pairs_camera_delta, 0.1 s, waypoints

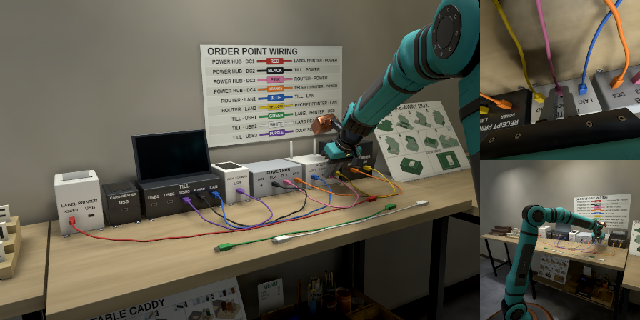R 289 43 1181, -22 71 67, -90 13 -43, 12. Camera 330, -5 -98 -19

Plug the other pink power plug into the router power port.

position x=-6 y=+0 z=+14 rotation rx=+0.2 ry=+0.0 rz=+0.2 grip=-12
